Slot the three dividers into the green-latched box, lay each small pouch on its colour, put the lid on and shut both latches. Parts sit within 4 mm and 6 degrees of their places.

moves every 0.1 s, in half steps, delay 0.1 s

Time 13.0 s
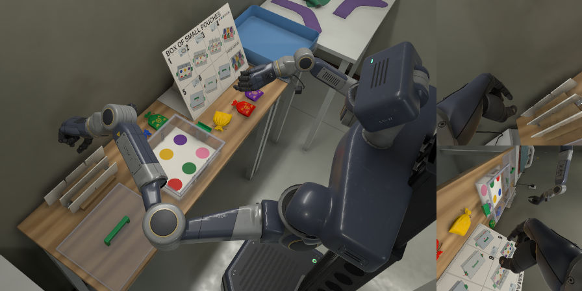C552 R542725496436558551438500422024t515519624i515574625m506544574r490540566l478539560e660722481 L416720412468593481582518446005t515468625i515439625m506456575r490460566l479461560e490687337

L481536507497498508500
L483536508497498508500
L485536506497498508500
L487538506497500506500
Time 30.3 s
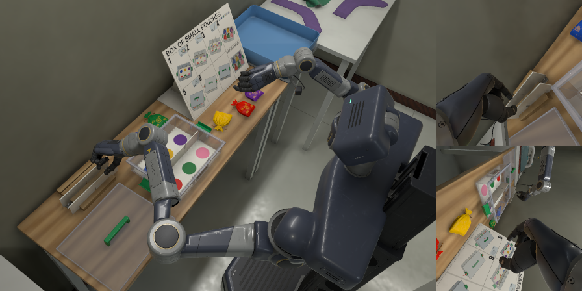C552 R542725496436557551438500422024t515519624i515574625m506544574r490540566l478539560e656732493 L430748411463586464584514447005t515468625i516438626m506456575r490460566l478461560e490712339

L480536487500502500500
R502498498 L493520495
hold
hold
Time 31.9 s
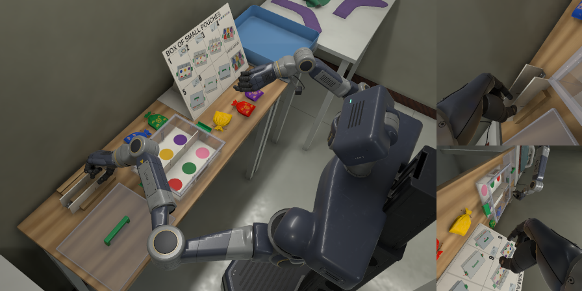C552 R542725496436557551438500422024t515519624i515574625m506544574r490540566l478539560e656732493 L426757409463586464583514447005t515468625i516438626m506456575r490460566l478461560e490717337

L500518498e499510504
L500514498e502514500
L503508496e502510500
Le500502502
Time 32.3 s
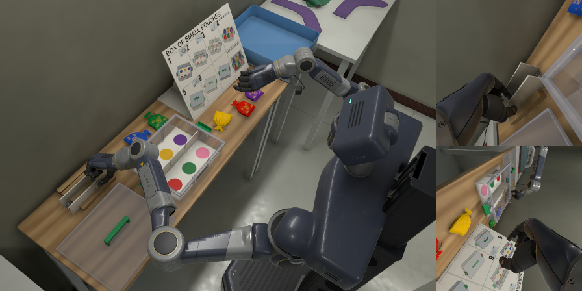C552 R542725496436557551438500422024t515519624i515574625m506544574r490540566l478539560e656732493 L425760409463586465583514446005t515468625i516438626m506456575r490460566l478461560e490719337

hold
Lt500495500i500505500
L500496500
Lt500495500i501506500
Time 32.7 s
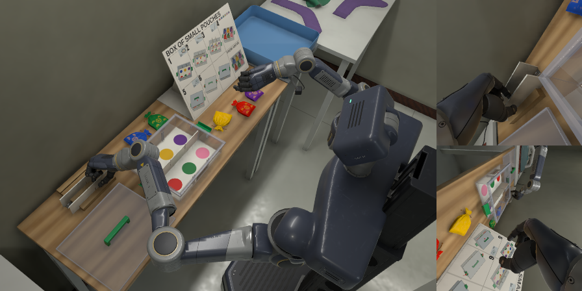C552 R542725496436557551438500422024t515519624i515574625m506544574r490540566l478539560e656732493 L426761408463586464583514447002t515466625i516441626m506456575r490460566l478461560e490719336

Lt500495500i501506500
Lt500495500i501506500
Lt500495500
Lt500497498i500505498m500500499
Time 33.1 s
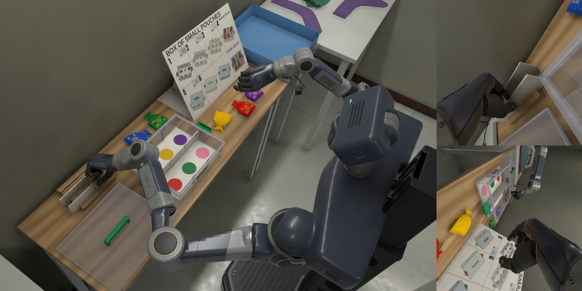C552 R542725496436557551438500422024t515519624i515574625m506544574r490540566l478539560e656732493 L425760409463586465583514446000t515461625i516446626m506456575r490460566l478461560e490719337

Lt501492497i501508497m500500497r500500497l501499498
Lt501489495i501510496
Lt501487495i501507497m500500497r500500497l501499497
Lt501488496m500500497r500500497l501500497
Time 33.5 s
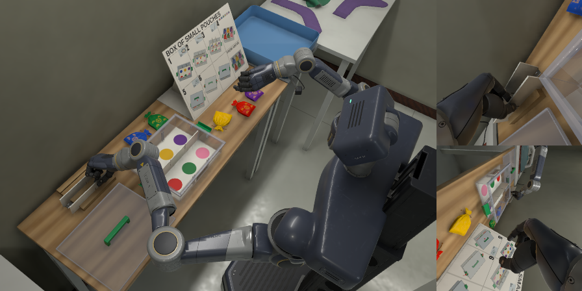C552 R542725496436557551438500422024t515519624i515574625m506544574r490540566l478539560e656732493 L425760408463586465583514447000t515463625i517450625m506456572r490460564l479460558e490719337

Lm500500497r500500497
Lm500500497r500500497l500500498
L502496498m500500497r500500497l500500498
L502478498
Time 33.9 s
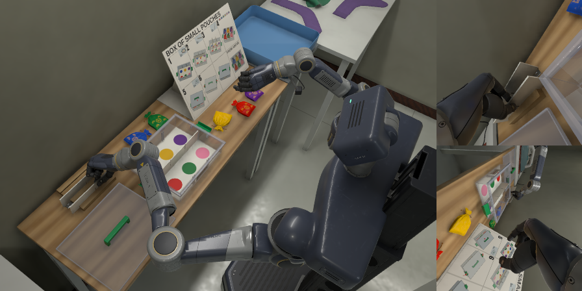C552 R542725496436557551438500422024t515519624i515574625m506544574r490540566l478539560e656732493 L425760408463586465583514447000t515463625i517450625m507456568r490460561l479460555e490719337

L500456498i501505497m500500497r500499497l500499498
L500438498
L506432501500502500500m500500497l500499498
L523436509500514500500e501466490
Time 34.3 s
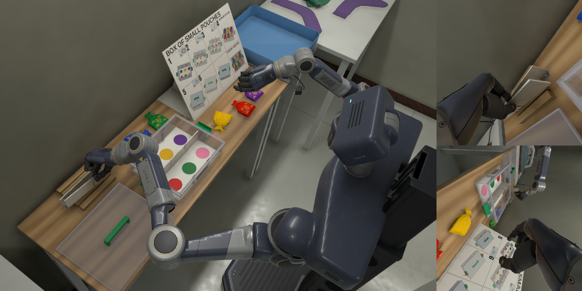C552 R542725496436557551438500422024t515519624i515574625m506544574r490540566l478539560e656732493 L425751408463586465583514446000t515463625i517450625m507456565r490459558l479459552e490716337

L540446518500526500500m500499498r499499499l500499499
L552466519500532500500
L559482524500536498500
L561490527500536498500t502487496r500498499
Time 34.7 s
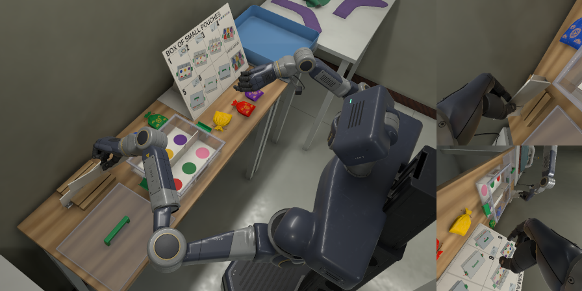C552 R542725496436557551438500422024t515519624i515574625m506544574r490540566l478539560e656732493 L434741413457586473571514431000t515463625i517450625m507455563r490458557l478458551e490710333

L559492526502536500500
L559494526502536500500e503504478
Re500496500 L561494527500536498500e502500484
L561496527500536498500e504506488
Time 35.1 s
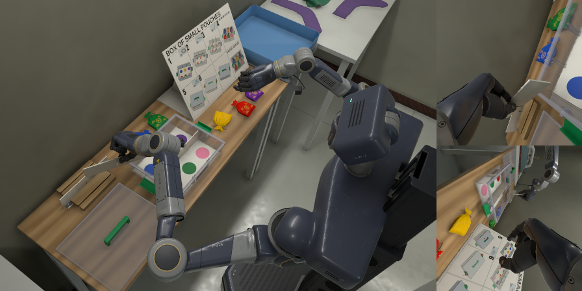C552 R542725496436557551438500422024t515519624i515574625m506544574r490540566l478539560e656731493 L447739420451586486550514414000t515463625i517450625m507455563r490457556l478458551e491712327

L559496526500536498500e501510490
L559494526500536498500e499506492
L559496526500536498500e501506494
L559498526502536500500e501508494
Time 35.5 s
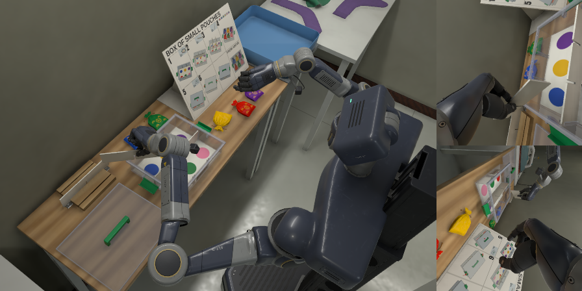C552 R542725496436557551438500422024t515519624i515574625m506544574r490540566l478539560e656731493 L460739426450587499524513404000t515463625i517450625m507455563r490457556l478458551e491713325

L559498526502536500500e500510498
L559498526500536498500
L559498526500536498500
L559498526500536498500
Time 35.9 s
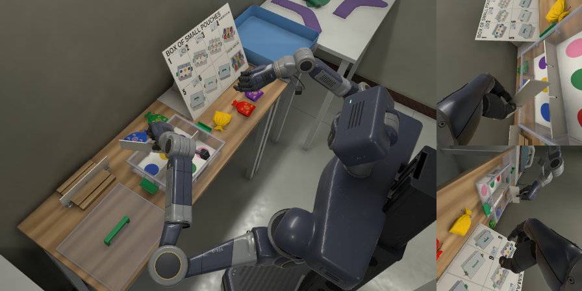C552 R542725496436557551438500422024t515519624i515574625m506544574r490540566l478539560e656731493 L473739433452587513498514401000t515463625i517450625m507455563r490457556l478458551e491715324

L559498528500536498500
L559500528500536500500
L557502526500536500500e497512520
L557502526500536498500e497510522
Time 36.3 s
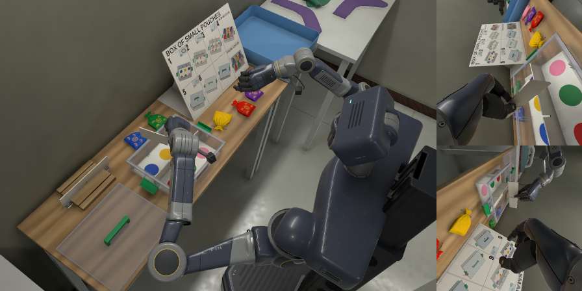C552 R542725496436557551438500422024t515519624i515574625m506544574r490540566l478539560e656731493 L486739440457587525471514405000t515463625i517450625m507455563r490457556l478458551e491718328

L553502525500534498500e497510524
L544504520500528498500i501504498
L532504515500520500500
L517502506500512500500
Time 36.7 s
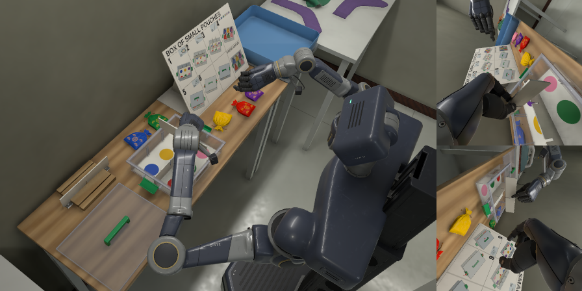C552 R542725496436557551438500422024t515519624i515574625m506544574r490540566l478539560e656731493 L497740445465587534450514414000t515463625i517450625m507455563r490457556l478458551e490720333

hold
hold
hold
Lt503487495
hold
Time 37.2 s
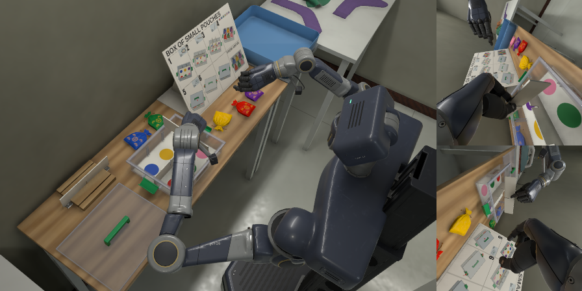C552 R542725496436557551438500422024t515519624i515574625m506544574r490540566l478539560e656731493 L498740446466587536447514416000t515462625i517450625m507455563r490457556l478458551e490721334

L501500496
hold
hold
hold
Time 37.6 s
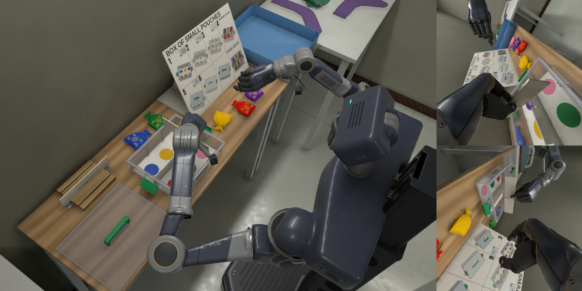C552 R542725496436557551438500422024t515519624i515574625m506544574r490540566l478539560e656731493 L498740446466587535447514416000t516463624i517450625m507455563r490457556l478458551e490721334

L502502502498496502500
L501506504494490501500
L503508505492490503500
L503508505494492503500
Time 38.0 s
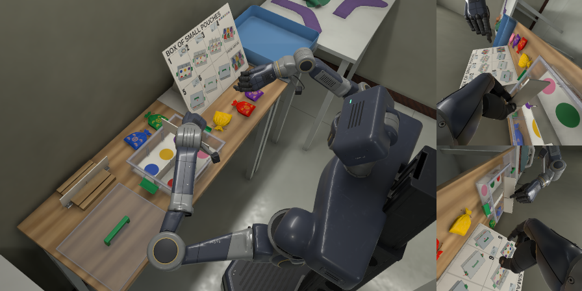C552 R542725496436557551438500422024t515519624i515574625m506544574r490540566l478539560e656731493 L498741446464588531451511414000t516463624i517450625m507455563r490457556l478458551e490719335

L502508502496494501500
L500512498
L500512498
L500510498
